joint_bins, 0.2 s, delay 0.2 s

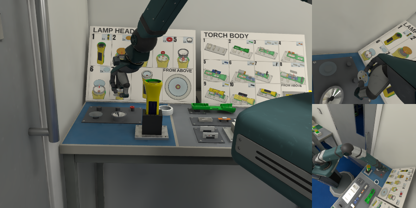R joints -10 56 81 6 5, 732 137 57, -1 5 -100, 99 10 0, 18, tips 17 23 107, 17 69 108, 6 44 69. Torso joints 707. Camera -135 470 372, 82 -45 -34, -47 -88 4

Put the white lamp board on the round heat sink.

128 106 147 131 128 43 128 128 128 128 128 128 128 128 128 128
